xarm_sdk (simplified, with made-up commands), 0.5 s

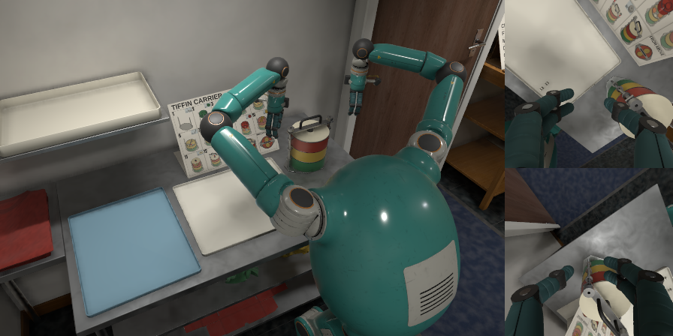R 467 -314 1048, 0 0 -100, -82 57 0, 43, tips 0 -31 145, 12 29 147, -12 30 147. L 487 24 1054, 1 -1 -100, 65 -76 1, 43, tips 0 31 145, 12 -30 147, -12 -29 146. Base. Camera -462 655 1844, 66 -37 -65, -50 -87 -1
right.set_servo_cartesian([467.4, -314.1, 1047.8, 179.7, 0.0, -125.0])
right.set_gripper_position(289)
right.move_thumb(0.0, -30.5, 145.1)
right.move_index(11.5, 29.4, 146.7)
right.move_middle(-11.5, 29.6, 146.8)
left.set_servo_cartesian([487.3, 23.6, 1053.6, 179.4, 0.1, 40.3])
left.set_gripper_position(292)
left.move_thumb(0.0, 31.0, 145.2)
left.move_index(11.5, -29.5, 147.0)
left.move_middle(-11.5, -29.5, 146.5)
base.move(0.0, 0.0, 0.0)

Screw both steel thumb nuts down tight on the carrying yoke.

right.set_servo_cartesian([415.8, -375.2, 1049.8, 179.9, 0.1, -113.0])
right.set_gripper_position(390)
right.move_thumb(0.0, -38.2, 145.8)
right.move_index(11.5, 36.9, 146.6)
right.move_middle(-11.5, 37.0, 146.8)
left.set_servo_cartesian([441.9, 126.1, 1054.3, 180.0, 0.1, 32.6])
left.set_gripper_position(394)
left.move_thumb(0.0, 38.5, 145.2)
left.move_index(11.5, -37.0, 146.9)
left.move_middle(-11.5, -36.9, 146.5)
